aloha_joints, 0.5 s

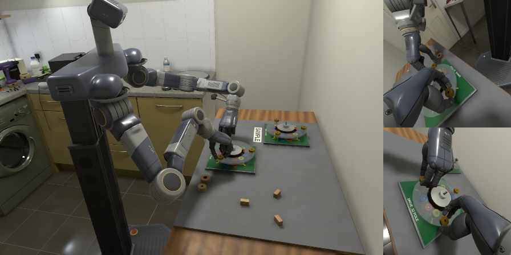R joints 40 51 -87 114 26 -82 47, 445 -56 77, 0 0 -100, 95 31 0, 24, tips 14 26 125, 24 65 125, 6 65 125, -10 42 56, -22 42 51. L joints 30 70 -80 68 104 -86 -81, 482 86 75, -1 1 -100, 45 89 0, 23, tips 14 -27 124, 24 -65 124, 6 -66 126, -10 -42 56, -22 -42 51. Torso joints 614. Base. Camera 345 -1016 707, -1 89 -45, 100 -2 -6
[0.532, 1.223, -1.397, 1.194, 1.819, -1.500, -1.421, 0.24, 0.014, -0.027, 0.124, 0.024, -0.065, 0.124, 0.006, -0.066, 0.126, -0.010, -0.042, 0.056, -0.022, -0.042, 0.051, 0.695, 0.890, -1.518, 1.996, 0.461, -1.435, 0.827, 0.25, 0.014, 0.026, 0.125, 0.024, 0.065, 0.125, 0.006, 0.065, 0.125, -0.010, 0.042, 0.056, -0.022, 0.042, 0.051, 0.614, 0.000, 0.000, 0.000]

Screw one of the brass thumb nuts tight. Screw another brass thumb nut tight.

[0.812, 1.150, -1.516, 1.644, 1.395, -1.051, -0.404, 0.27, 0.014, -0.026, 0.124, 0.024, -0.066, 0.125, 0.006, -0.068, 0.125, -0.010, -0.041, 0.059, -0.022, -0.041, 0.054, 0.785, 1.103, -1.509, 1.727, 1.378, -1.105, -0.455, 0.29, 0.015, 0.025, 0.124, 0.024, 0.067, 0.125, 0.006, 0.068, 0.125, -0.010, 0.041, 0.061, -0.021, 0.040, 0.055, 0.614, 0.000, 0.000, 0.000]
